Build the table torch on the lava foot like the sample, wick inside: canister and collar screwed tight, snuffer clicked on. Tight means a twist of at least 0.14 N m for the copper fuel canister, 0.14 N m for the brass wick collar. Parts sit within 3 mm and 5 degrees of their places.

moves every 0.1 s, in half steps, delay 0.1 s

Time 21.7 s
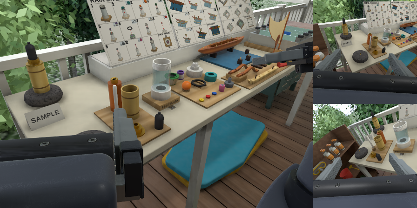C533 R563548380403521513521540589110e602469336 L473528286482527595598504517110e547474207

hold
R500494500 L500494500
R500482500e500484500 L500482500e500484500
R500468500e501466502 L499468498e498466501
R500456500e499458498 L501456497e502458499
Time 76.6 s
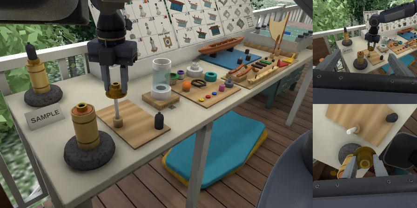C533 R470569377500600500599500486036e544481376 L473503286482527595598504517110e548449207

R464470473500408500500
R462472472500410500500
R457478468500408500500
R456488466501408502500e459534487
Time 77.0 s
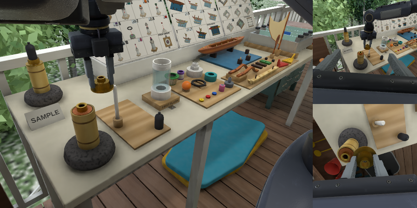C533 R462562371500600499586500551036e538485375 L473503286482527595598504517110e548449207

R456508466501410502500
R462528472501416502500
R477536481500430500500
R489534490498450501500
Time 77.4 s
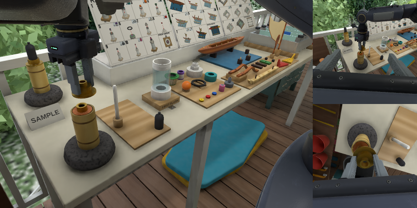C533 R453564365500600500536500593036e530492371 L473503286482527595598504517110e548449207

R499520498499474503500
hold
hold
hold
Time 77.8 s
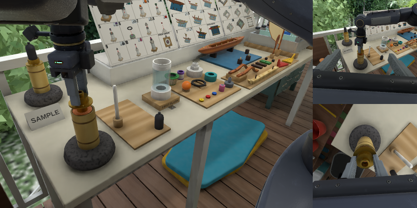C533 R451569364500600500513500599036e528496372 L473503286482527595598504517110e548449207

hold
R502502499
R503506498
R503508498
R504508500
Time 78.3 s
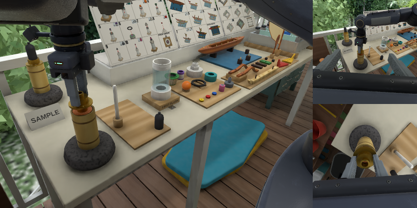C533 R451570363499600500513500599036e528496372 L473503286482527595598504517110e548449207

R503508501
R502508499
R502508499
R502508499
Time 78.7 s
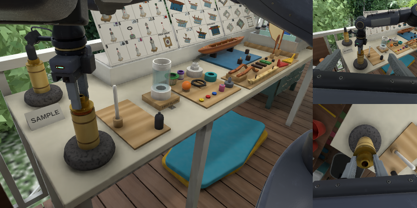C533 R451572363500600500513500599036e528497372 L473503286482527595598504517110e548449207

R503508501
R502510499
hold
R502498499
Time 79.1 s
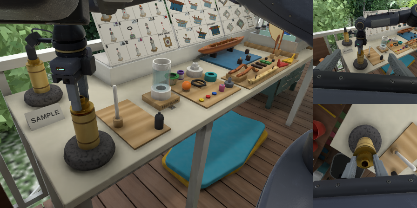C533 R451572364499600500513500599036e528497372 L473503286482527595598504517110e547449207

hold
hold
hold
hold
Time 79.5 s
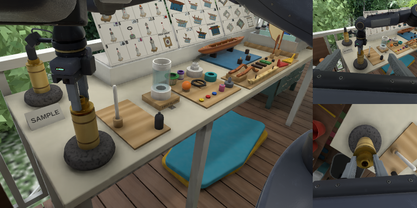C533 R451572364499600500513500599036e528497372 L473503286482527595598504517110e547449207

hold
R502500499500544500500
R502500499500588500500
R502500499500604500500
R502500499500606500500
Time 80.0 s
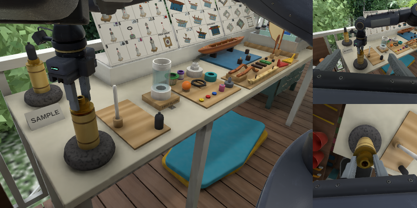C533 R451572364500600500543500590036e528496371 L473503286482527595598504517110e548449207

R502500499500608500500
R502500499500608500500
R502500499500606500500e498494492
R502500499498606501500
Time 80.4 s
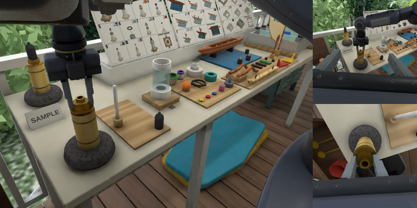C533 R452572364500600500597500523036e527492368 L473503286482527595598504517110e547449207

R502500499498606501500
R502500499500606500500
R502500499500604500500
R502500499500606500500
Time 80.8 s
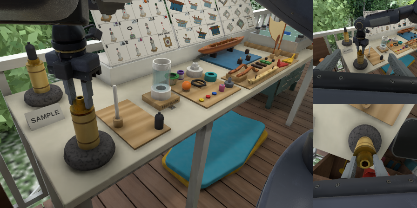C533 R452572364500600500590500456036e526490366 L473503286482527595598504517110e547449207

R502500499500608500500
R502500499500606500500
R502500499500606500500
R502500499500606500500
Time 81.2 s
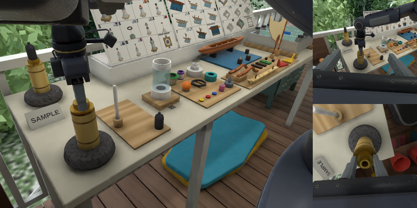C533 R452573364501600500523500403036e525487361 L473503286482527595598504517110e547449207

R502500499500608500500
R502500499500604500500e497494488
R502500499500606500500
R502500499500608500500
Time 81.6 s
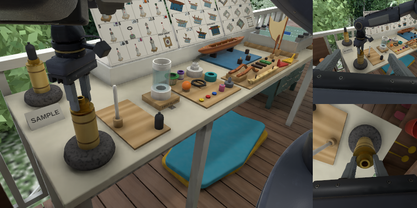C533 R452573363501600500456500410036e524485358 L473503286482527595598504517110e547449207

R503500501500606500500
R503500501500606500500
R503500501500606500500
R503500501500600500500
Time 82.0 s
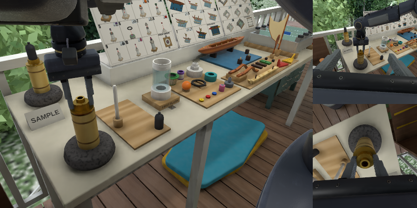C533 R452573363500600499405500469036e523483354 L473503286482527595598504517110e547449207

R503500501500576500500
R503500501500552500500
R503500501500538500500
R503500501500536500500
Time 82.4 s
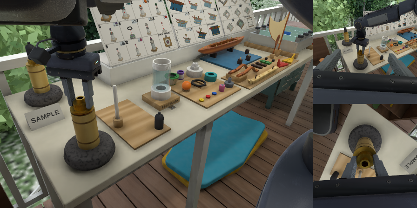C533 R452573363500600499403500526036e522482350 L473503286482527595598504517110e547449207

R503500501500534500500
R503500501500538500500
R503500501500564500500
R502500499500590500500
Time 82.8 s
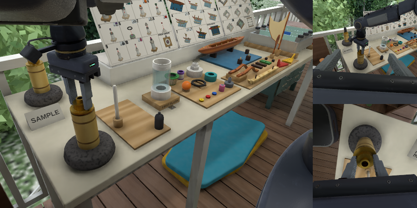C533 R452573363500600499414500552036e522482348 L473503286482527595598504517110e547449207

R502500499502604499500
R503500498500604500500e493500481
R503500498500606500500
R503500498500598500514
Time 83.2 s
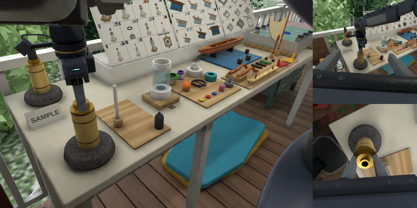C533 R451573364500600500470500595036e520481344 L473503286482527595598504517110e547449207

R503500498500564500513
hold
hold
hold
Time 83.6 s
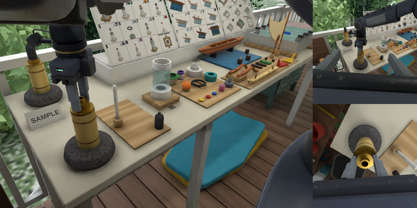C533 R452573363500600500517500599040e519481340 L473503286482527595598504517110e548449207

R501498502500500500500
R501498502500492500500
R503498501500456500500
R503498501500416500500
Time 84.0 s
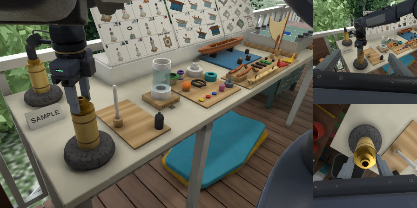C533 R452573363500600500510500599049e519481341 L473503286482527595598504517110e548449207

R503498501500400500500
R502498499500394500500
R502498499500394500500
R503498501500392500500
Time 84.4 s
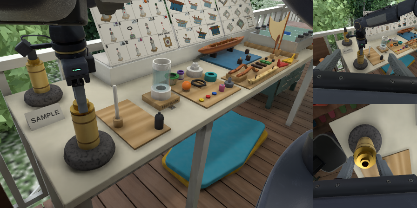C533 R452573363500600500449500586049e520481345 L473503286482527595598504517110e547449207

R503498501500394500500
R503498501498396501500
R503498501498394501500
R503498501500396500500
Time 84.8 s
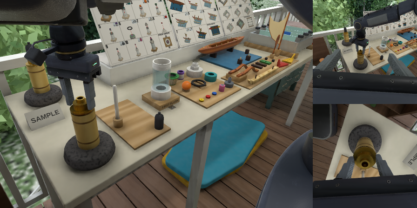C533 R452573363500600500403500523049e522482350 L473503286482527595598504517110e547449207

R502500499500396500500
R502500499500396500500
R503500501500392500500
R503498501500394500500
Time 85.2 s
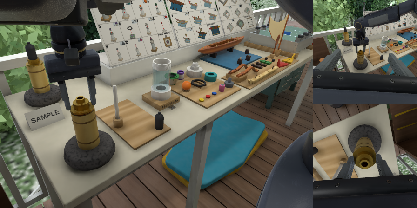C533 R452573363500600500415500447049e523484354 L473503286482527595598504517110e548449207

R503498501500396500500
R502498499500394500500
R502498499500396500500
R502498499501394502500
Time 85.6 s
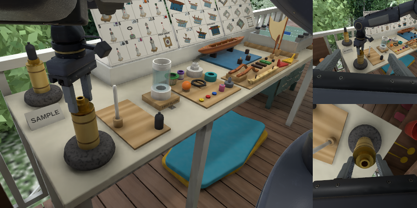C533 R452573363501600500477500403049e524486358 L473503286482527595598504517110e548449207

R503498501500394500500
R503498501500394500500
R502500499500394500500e505518523
R502500499500396500500
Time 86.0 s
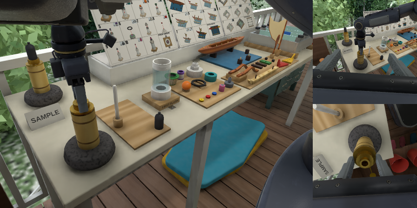C533 R452573364500600500554500416049e525488362 L473503286482527595598504517110e548449207

R503500501500396500500
R503498501500396500500
R502498499500394500500
R502498499500394500500
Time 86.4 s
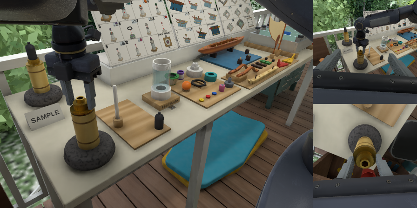C533 R452573364500600500598500478049e526491366 L473503286482527595598504517110e548449207

R502498499500394500500
R503500501500394500500
R503500501500394500500
R503498498500394500500e503518517
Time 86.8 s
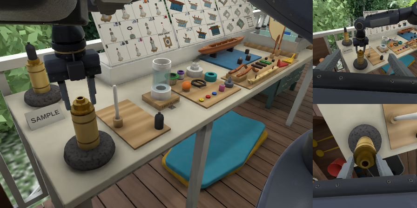C533 R452573364500600500579500562049e527494369 L473503286482527595598504517110e548449207

R502498499498394501500
R503498501498400501500
R503500501500438500500
hold
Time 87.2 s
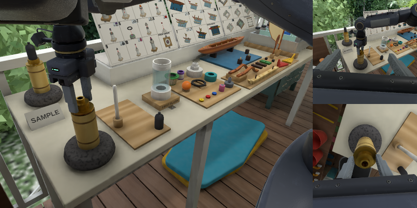C533 R452573364500600499523500597049e528497372 L473503286482527595598504517110e547449207

hold
R502498499500500500460
R502498499500500500460
R502498499500500500460
hold
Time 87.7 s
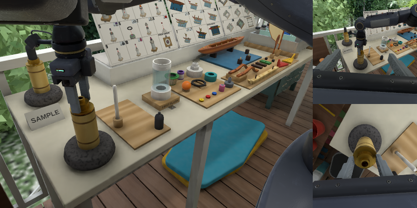C533 R452573363501600500513500599049e527497372 L473503286482527595598504517110e547449207

R502498499501500502463
hold
hold
hold
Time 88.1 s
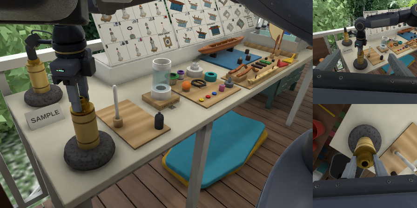C533 R452573363500600500513500599037e528497372 L473503286482527595598504517110e547449207

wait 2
R502498499500544500500
R502498499500588500500
R502498499500604500500
R502498499500604500500
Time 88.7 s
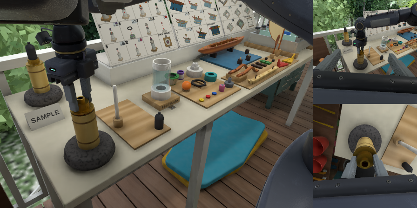C533 R452573364500600500552500586037e527495371 L473503286482527595598504517110e547449207

R502498499500606500500
R502498499500606500500e498492489
R502498499500606500500
R502498499500608500500
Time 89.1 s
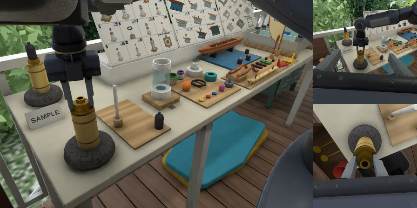C533 R452573364500600500597500524036e527493368 L473503286482527595598504517110e547449207

R502498499500608500500
R502498499500604500500
R502498499500604500500
R502498499500606500500
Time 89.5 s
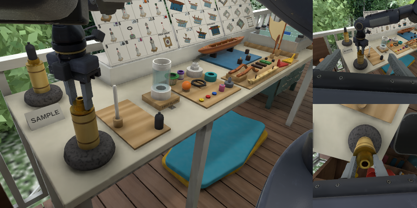C533 R452573364501600500579500439036e526489364 L473503286482527595598504517110e548449207

R502498499500606500500
R502498499501606502500e498492489
R502498499501604502500
R502498499500606500500
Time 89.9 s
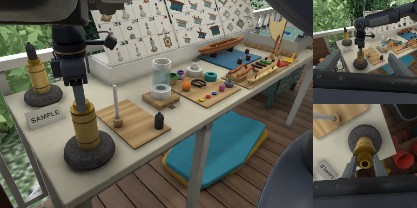C533 R452573364500600500513500401036e525487361 L473503286482527595598504517110e548449207

R502498499500606500500
R502498499501604502500
R502498499500604500500
R502498499500606500500
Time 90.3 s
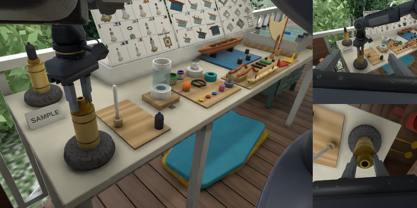C533 R452573363500600500446500416036e524485358 L473503286482527595598504517110e548449207

R502498499500606500500
R502498499500608500500
R502498499500606500500
R502498499500600500500
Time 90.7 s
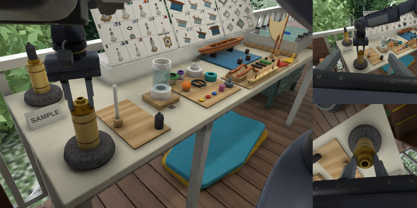C533 R452573363500600500402500478036e523483353 L473503286482527595598504517110e548449207

R502498499500578500500
R502498499500550500500
R502498499500536500500
R502498499500534500500
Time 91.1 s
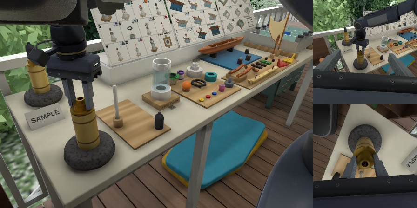C533 R452573363500600500404500529036e522482349 L473503286482527595598504517110e548449207

R502498499500536500500
R502498499500540500500
R502498499500564500500
R502498499500584500500e494500487
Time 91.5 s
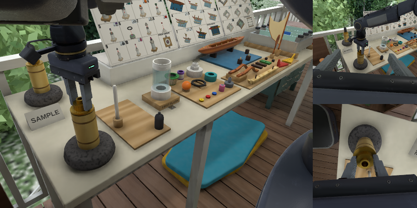C533 R452573364500600500418500557036e521482347 L473503286482527595598504517110e548449207

R502498499500574500500
R502498499500550500500
R502498499500538500500
R502498499500534500500
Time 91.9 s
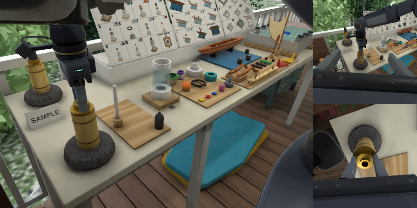C533 R451573364500600500454500589036e520482344 L473503286482527595598504517110e548449207

R502498499500536500500
R503498498500540500500
R503498498500564500500
R503498498500582500515
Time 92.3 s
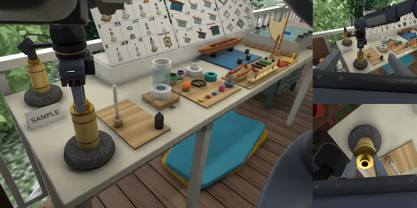C533 R451573364500600500483500598036e520481342 L473503286482527595598504517110e548449207

R503498498500558500513
R502498499500522500500
hold
hold
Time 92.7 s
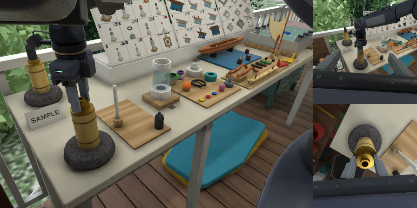C533 R451573363500600500517500599046e519482339 L473503286482527595598504517110e548449207

hold
R504498502500492500500
R503498501500456500500
R504498500500416500500
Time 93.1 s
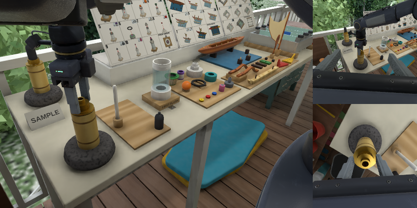C533 R451573363500600500511500599049e519482339 L473503286482527595598504517110e548449207

R503498501500398500500
R503498501500396500500
R503498501500396500500
R503500501500394500500
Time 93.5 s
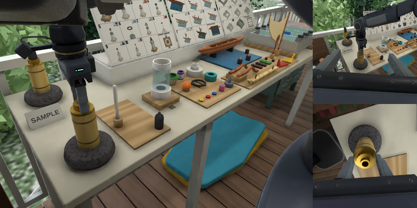C533 R451573363500600500440500580049e520481344 L473503286482527595598504517110e548449207

R502500499500394500500
R503498501500396500500
R503498501500394500500e508508532
R503498501500396500500
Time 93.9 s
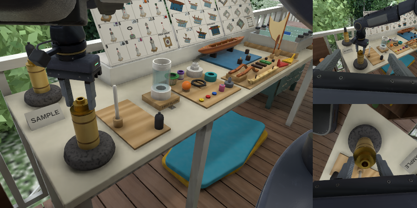C533 R452573363500600500401500514049e522482349 L473503286482527595598504517110e548449207

R502498499500392500500
R502498499500392500500
R503498501500394500500
R503498501500396500500
